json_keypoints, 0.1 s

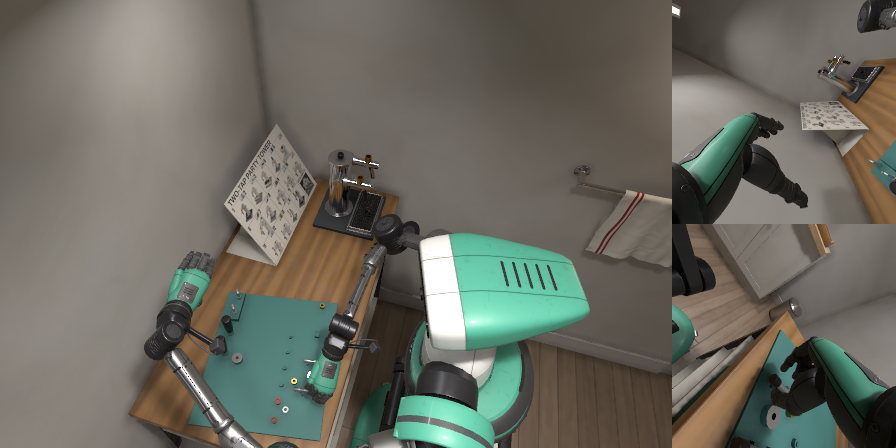R 333 66 822, 32 4 -95, -15 99 0, 18, tips 15 24 124, 15 70 125, 7 44 74, -10 40 66, -22 39 59. L 643 31 1162, 42 -50 -76, 14 86 -49, 96, tips 15 12 123, 21 -106 124, 4 -106 125, -13 -107 122, -28 -104 102. Base. Camera 169 501 2084, 18 -62 -76, -95 -30 2
{"right": {"points": [295.0, 60.5, 935.5, 335.8, 47.3, 821.9, 330.0, 84.5, 821.7], "thumb": [14.9, 24.1, 123.9], "index": [15.5, 69.8, 125.4], "middle": [6.7, 43.5, 74.2], "ring": [-9.6, 39.9, 65.8], "little": [-21.8, 39.2, 59.1]}, "left": {"points": [592.7, 90.8, 1252.8, 650.8, 80.4, 1133.3, 634.6, -19.3, 1190.4], "thumb": [15.1, 12.0, 123.1], "index": [21.1, -105.7, 124.2], "middle": [4.0, -106.2, 125.3], "ring": [-12.5, -106.9, 121.5], "little": [-28.1, -104.4, 102.2]}, "base": [0.0, 0.0, 0.000]}

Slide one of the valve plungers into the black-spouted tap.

{"right": {"points": [294.1, 60.4, 925.1, 335.0, 47.4, 811.5, 329.3, 84.3, 811.4], "thumb": [14.9, 24.2, 123.9], "index": [15.4, 69.6, 125.4], "middle": [6.6, 43.5, 73.7], "ring": [-9.6, 39.8, 65.8], "little": [-21.6, 39.2, 59.1]}, "left": {"points": [592.3, 90.4, 1253.0, 650.4, 80.0, 1133.5, 634.2, -19.6, 1190.6]}}
